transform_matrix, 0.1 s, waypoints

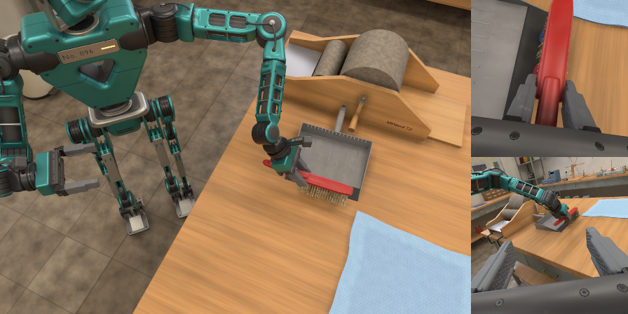R 395 -67 1082, 9 99 -7, 99 -9 -4, 94. L 515 487 878, 42 48 -77, 75 -66 0, 36. Camera 952 101 1816, -52 19 -83, 35 94 0
right matrix: 0.050 0.995 0.092 0.395 0.065 -0.095 0.993 -0.067 0.997 -0.044 -0.070 1.082; gripper: 0.094
left matrix: 0.502 0.754 0.424 0.515 0.579 -0.657 0.483 0.487 0.643 0.003 -0.766 0.878; gripper: 0.036

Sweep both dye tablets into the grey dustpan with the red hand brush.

left matrix: 0.506 0.752 0.423 0.498 0.580 -0.659 0.479 0.502 0.639 0.004 -0.769 0.882; gripper: 0.000
